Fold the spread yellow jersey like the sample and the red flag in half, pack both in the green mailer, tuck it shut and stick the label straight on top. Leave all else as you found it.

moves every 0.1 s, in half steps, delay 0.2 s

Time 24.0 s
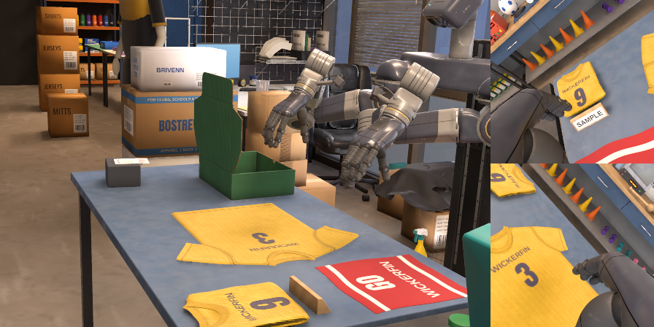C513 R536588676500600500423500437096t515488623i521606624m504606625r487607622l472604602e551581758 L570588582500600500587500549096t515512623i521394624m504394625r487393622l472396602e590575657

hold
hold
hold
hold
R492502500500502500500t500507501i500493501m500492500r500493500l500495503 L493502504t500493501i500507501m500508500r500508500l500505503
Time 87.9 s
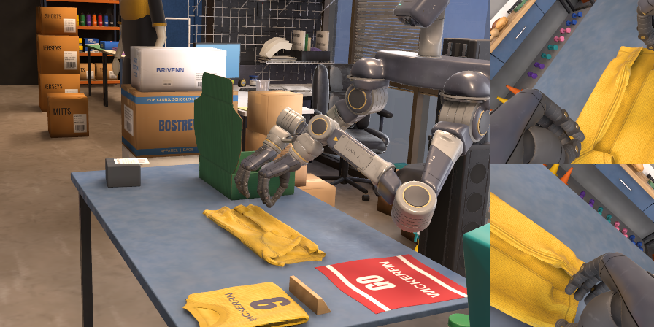C513 R513632699498600499409498459032t515523625i521570625m504570625r487570621l472572609e559612780 L524624648495600500599505490000t514455621i522447626m503451625r488449622l472447609e602608595

hold
hold
Lm501500500
hold
hold
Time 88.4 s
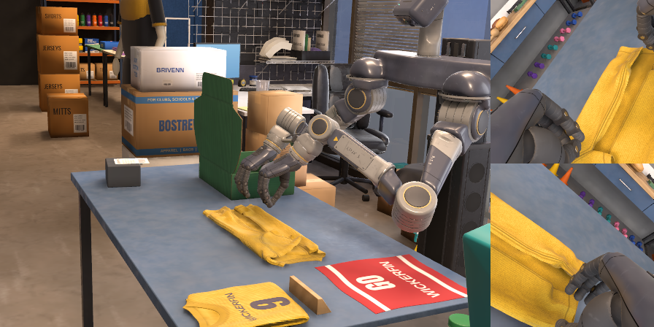C513 R513632698498600499409498459032t515523625i521570625m504570625r487570621l472572609e558612780 L524624648495600501599505490000t514455621i522447626m503451625r488449622l472447609e603608595

Rt500497500i500503500m500503500r500503500l500503500 L494498506500504500500t499502501
L485498513500508500500t499508502i500495501m500494501r500494501l499494501
Rl500503500 L475500520500512500500t498519502i501483502m499481503r500486501l500489501
R501500501500498500500 L466500526500514500500t498525501i501482500m500481500r500481500l500483500
L458500534500518500500t500519500i499485499m500487498r500487499l501484499
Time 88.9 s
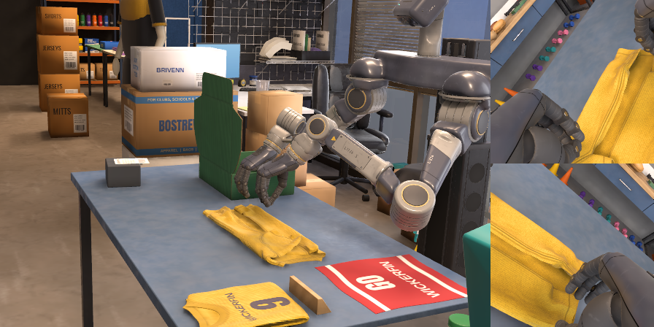C513 R513632698498600499409498459036t515521625i521572625m504573625r487572621l472574609e558612780 L522623650495600501599505487000t514456622i522446626m504449626r488448622l472446610e601607596

R501502501 L454502538499522499500t501510500m500491498r500491499
R501502501500498500500 L452502540499522499500r500495500l501494499
R501502501 L455502540500522500500
R501502501500498500500 L458504540500524500500t501500501m500499500r500498500
R501504501 L459506538500524500500t501499501e465474527
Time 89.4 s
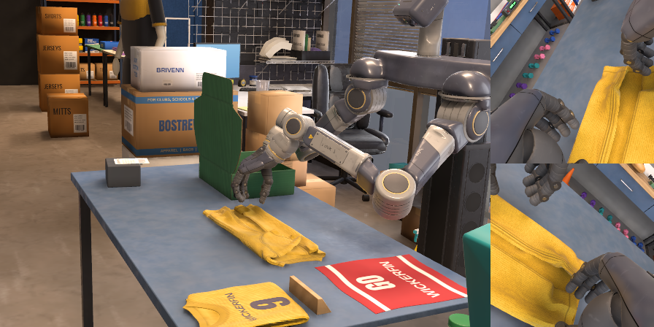C513 R513633699498600499409498458038t515521624i521573625m504573625r487573621l472575609e559612781 L508624660497600501594503467039t513481623i521427626m504427625r487428622l472426609e589601603

R501504501 L462506538500522500500
R501504501500498500500 L465506538500522500500t501499500i500501500
R501504501 L466506540500522500500t501499500
R501506501500498500500 L469510540500522500500
R501506501 L472514540501518501500
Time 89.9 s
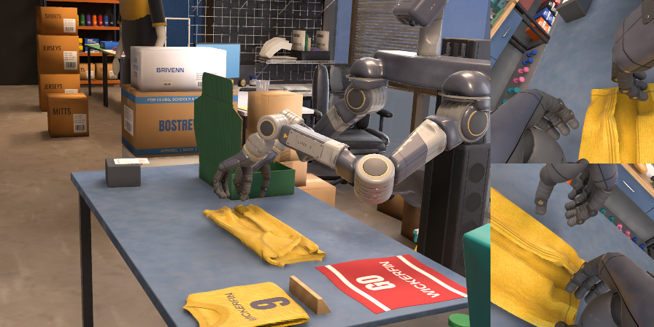C513 R513634699499600499410498456038t515521624i521573625m504573625r487573621l472575609e560613781 L497627672498600501585502447038t514480624i521427626m504427625r487426622l473425609e579594613

R501506501 L475520537501514501500
R501508501 L476526538500514500500
R500508503500498500500 L478530537500514500500
R500508503 L482528533501512501500
R501508501 L486526526501510501500
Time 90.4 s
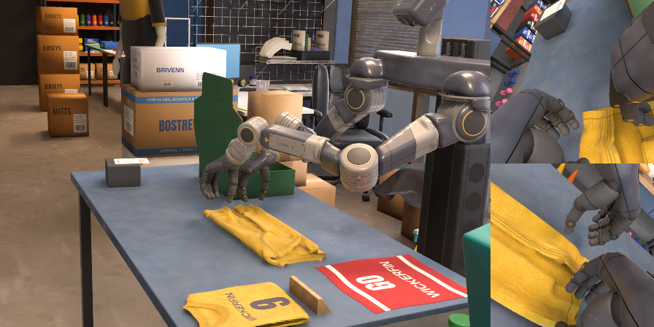C513 R513637700499600499410498456038t515521624i521573625m504573625r487573621l472575609e562613782 L489632682499600501576501435037t515479624i521427626m504427625r487426622l473425609e574592623

R503506500 L490520518
R501502499 L496512513499504501500
R500500500 L500504506
L501500501
L503498500501500501500
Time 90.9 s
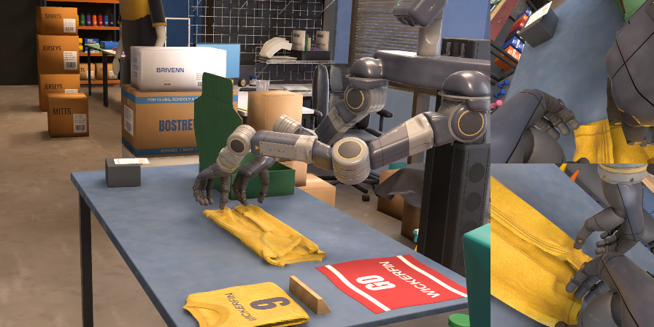C513 R512639701499600499411499455038t515521624i521573625m504573625r487573621l472575609e563614782 L485638689499600501570501429037t515479624i521427626m504427625r487426622l473425609e572591633

L504498499
hold
R504500499
R503504497501498501500 L503504500
R501510499 L503510497
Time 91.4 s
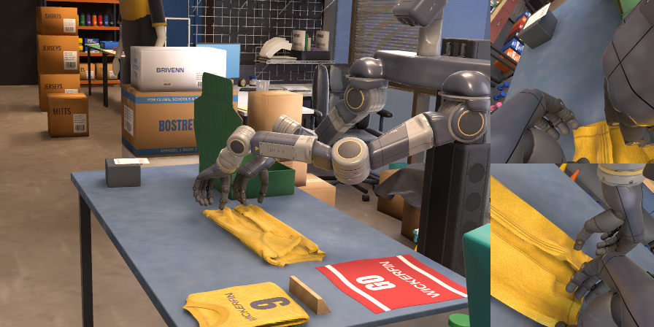C513 R512639701499600499411499455038t515521624i521573625m504573625r487573621l472575609e563614782 L485639689499600501569502428037t515479624i521427626m504427625r487426622l473425609e572591634

R501514499 L503514497
R501516499 L503516497
R500516497 L504516499
R500512497 L506512497
R501506499 L504506499
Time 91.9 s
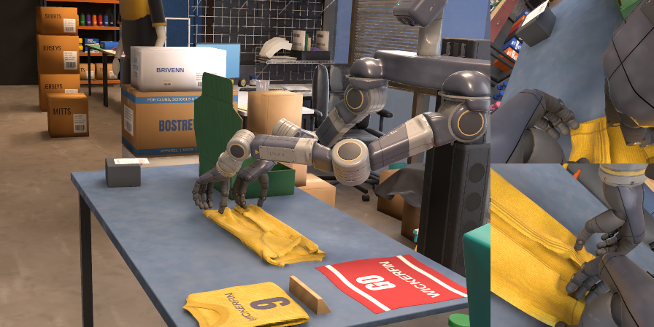C513 R512642700498600500411498454038t515521624i521573625m504573625r487573621l472575609e565615782 L485642688499600501570502428037t515479624i521427626m504427625r487426622l473425609e572592634

hold
hold
hold
R503502500 L504500499
R503510500 L504506499
R501512499 L501508499
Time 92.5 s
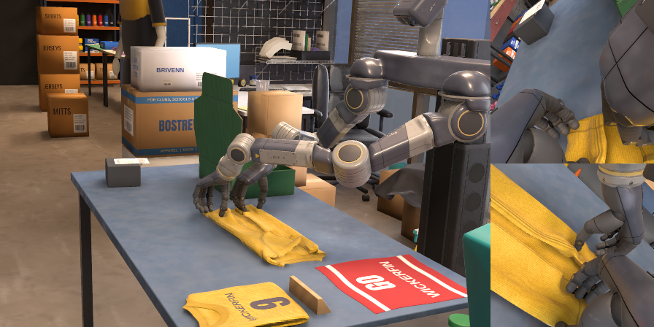C513 R511644700498600500411498454038t515521624i521573625m504573625r487573621l472575609e566616782 L485644688499600501570502428037t515479624i521427626m504427625r487426622l473425609e572593634

R501508499
R503508500500500500500
L503502500
Ri501500500 L503504500i500499499
Rm501501501
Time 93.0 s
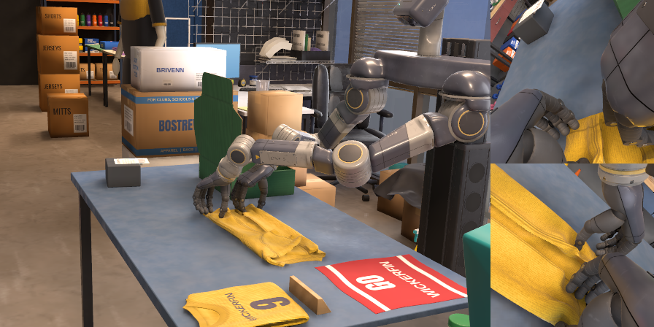C513 R511645700497600499411497454037t515521624i521573625m504572625r487573621l472575609e567617782 L485645688498600501570502428037t515479624i521427626m504427625r487426622l473425609e572593635

L503504497t501500500
R504504499i500501501 L503506497
R504506499m500502501
L503504500i500500501m501500500
hold
hold
Ri500501500
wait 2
R501506499t500506500i500495500m500496501r500495500l500495500 L504504499t501495500i500505500m500505500r500505500l500505500
R500506497m500496500 L506504497t500495500
Ri500495500m500495500r500495500l500495500 L506504494i500506500m499505500r500505500l500505500
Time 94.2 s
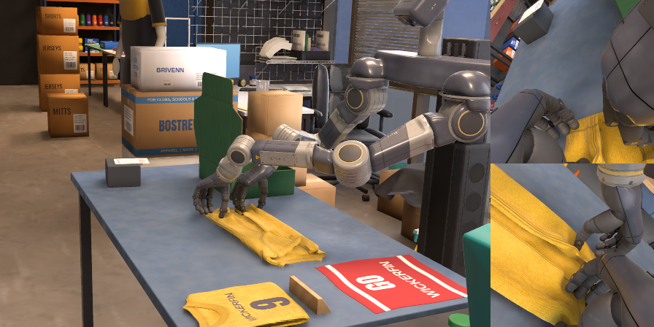C513 R511645700497600499411497454037t515520624i521573625m504573625r487573621l472575609e567617782 L485645688498600501570502428038t515480624i521427625m505427625r487426622l473425609e572593635

R503506497t500505500i500494500m500495500r500495500l500495500 L506506494t500496500i500506500m499505500r500505500l500505500
R501506499t500505500r500495500l500495500 L508506494t500496500i500506500m500505500r500505500l500505500
R501506499t500505500i500494500m500495500r500495500l500495500 Lt500496500i500506500m500505500r500505500l500505500
R501508499t500505500i500494500m500495500r500495500l500495500 L507506493t500496500i500506500m500505500r500505500l500505500
R500508497t500505500i500493500m500495500r500495500l501495500 L507508493t500495500i500506500m500505500r500505500l500505500
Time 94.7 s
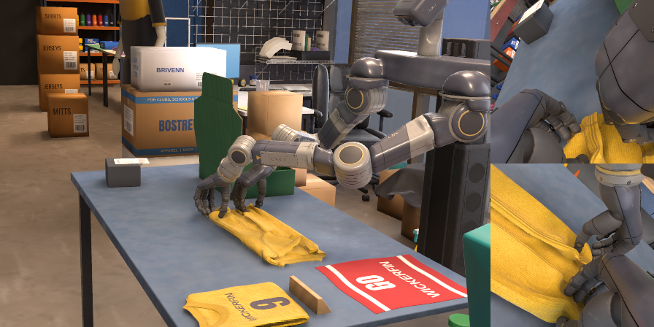C513 R510645700497600499411497454022t515529625i521566626m504566625r487565622l472567609e566617782 L486645688498600502570502428023t515474624i521436626m504435625r487435622l472434609e573594633

Rt500505499i500493499m500495500r500495500l501495500 L507508493t500495500i500507500m500505500r500505500l500505500
R501508499t500506499i500493499m500495500r500495500l500495500 Lt500495500i500507499m500505500r500505500l500505500
R501508499t500505500i500498499m500495500r500495500l500495500 L506508494t500495500i500508499m500505500r500505500l500505500
R501506499m500495500r500495500l500495500 L507508493t500494500i500508499m500506500r500505500l500505500
R501508499t500505500m500495500r500495500l500495500 L507508493t500493500m500506500r500505500l500505500
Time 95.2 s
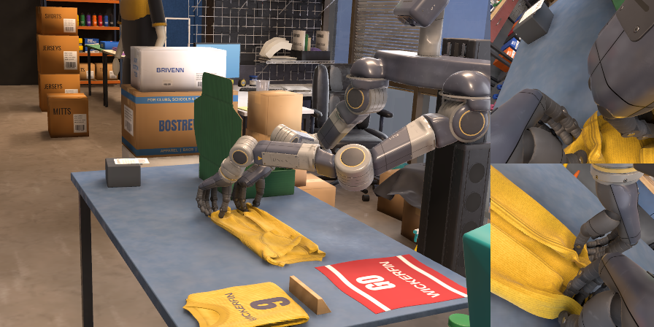C513 R510645699497600499411497454011t515534624i521560626m504560625r487558622l473560609e566617781 L487645687498600502570503428012t515469625i521443626m504442626r487442622l472440609e573595632

R500506497t500506499m500495500r500495500l500495500 L506508491t501493499i500507498m500506499r500505500l500505500
R500506497t500507499i500501500m499500500r500495500l500495500 L506508491m500507499r500505500l500505500
R499506499m500501500r500495500l500495500 L506508491t501489497i499506498m500504498r500505500l500505500
Rt502517494i500494498m500496498r500502500l500502500 L507508493t503475491i498513495m501507496
Rt504530486i499486495m501491497 Lt505462482i497521491m501510494
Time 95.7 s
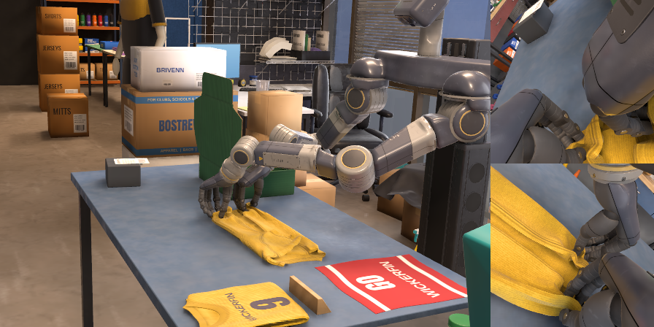C513 R509645699498600499411497454005t514537625i521559625m504556625r487550622l472551609e564616781 L487645686498600502569503428003t515466625i522448626m503448626r487450622l472449609e574596631

Rt506539478i499480492m501488495 Lt506459478i497524488m501512493l501500500
Lt506459478
Li497524488m503513493
Rr500499500l500499500 Lt506459478m504512494
R503502497m500487494 L504504496
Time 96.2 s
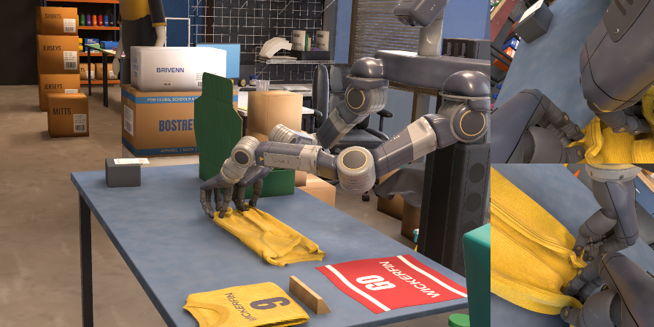C513 R509645699498600499411497454002t515540624i523558625m505557625r487553622l472554609e564616781 L488645686498600502570502428001t515464625i522448626m501448626r487453622l473451609e574596630

R504496499i497481492 L503496494
R506484497 L504486493501500499500
R508468494503500500500t506538478 L506472491504500501500
R510458490 L507462490506502503500
R513458487503500500500 L510460487506502503500
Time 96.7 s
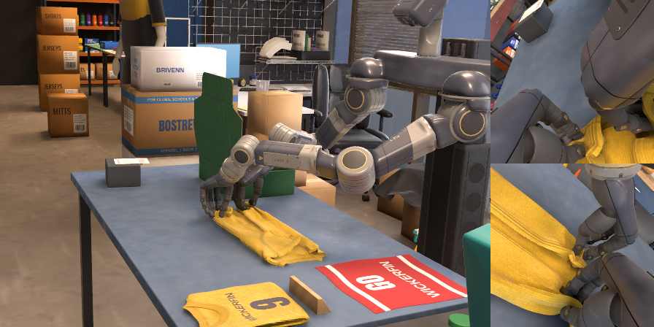C513 R509643699498600500411498454002t515540624i522557625m505557626r487552622l472553609e562615780 L488643685499600502569502428000t515463625i521448626m506447626r487453622l473451609e575596628

R511462486503500500500 L508462486506502503500
R510464484503500500500 L508466486506502503500
R511466480504500501500 L510466482506502503500
R513466476504500501500 L513466476507502501500
R514466472504500501500e456476473 L514468472509502503500
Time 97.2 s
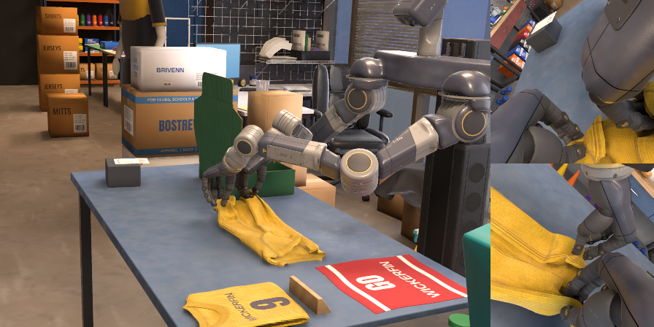C513 R511633695498600502411499454002t515540624i522557625m505557626r487552622l472553609e555612777 L489634682496600507568508427000t515463625i521448626m506447626r487453622l473451609e576596624

R517468469e457476466 L515470470507502504500
R520470466504500501500e459480462 L518470467507504504500
R520472463e462480456 L520472466509504503500
R518476462503500503500e463480455 L518476465509502503500
R520480460504500501500e466482452 L520480463507502504500
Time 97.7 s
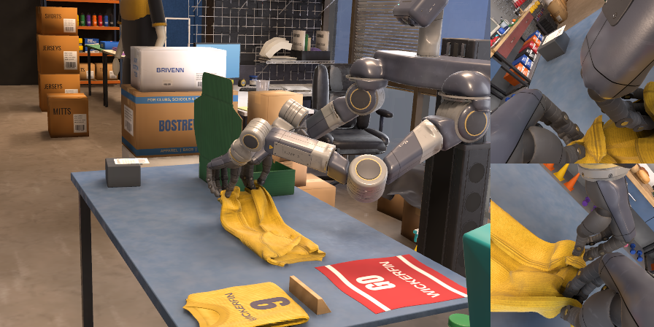C513 R515624688497600506411499454002t515540624i522557625m505557626r487552622l472553609e544606768 L493625675493599514566515427000t515463625i521448626m506447626r487453622l473451609e580598616

R520482460e471482449 L518482462507502504500
R521482459501500501500 L520482460507502504500
R522484457503500503500 L521486459506502503500
R524486453504500501500 L522486457506502503500e521506473
R524486450 L522486455507504504500
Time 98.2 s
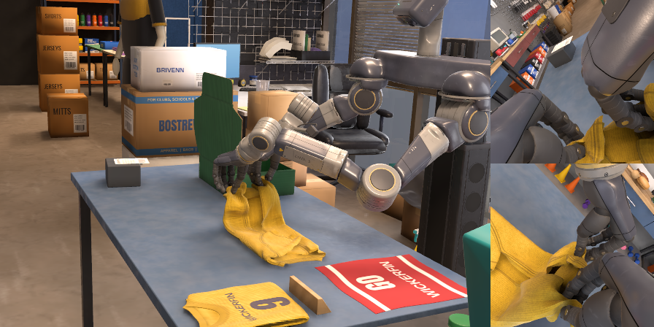C513 R520618676495600508411499454002t515540624i522557625m505557626r487552622l472553609e534600752 L498619664490597522564524427000t515463625i521448626m506447626r487453622l473451609e587602608

R524488450501500501500 L524488453507502504500
R522492457503500503500 L521492459506502503500
R518496467 L515494470504502501500
R511496480 L511496483
R506498494 L507500493
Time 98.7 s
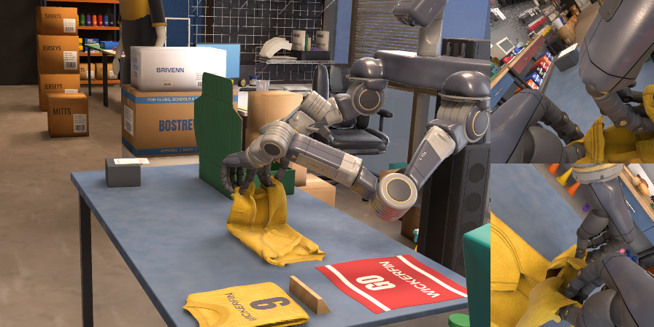C513 R525616664493599511411499454002t515540624i522557625m505557626r487552622l472553609e530597738 L503617653487595528562530427000t515463625i521448626m506447626r487453622l473451609e592605602

hold
R501500501
Re496492504
hold
hold
